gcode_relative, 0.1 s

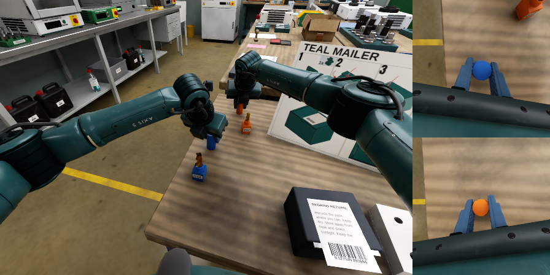R 718 -230 35, 44 -12 -89, -23 -97 1, 24. L 537 -88 43, 35 -28 -89, -61 -79 1, 28. Base. Camera 113 -12 406, 75 -11 -65, -14 -99 0

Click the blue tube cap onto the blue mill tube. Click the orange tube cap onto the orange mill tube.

T1 G91 G1 X-0.1 Y0.0 Z9.1 A0.0 B0.0 C0.0 S1.0
T2 G91 G1 X0.1 Y0.2 Z7.8 A0.0 B0.0 C0.0 S0.4
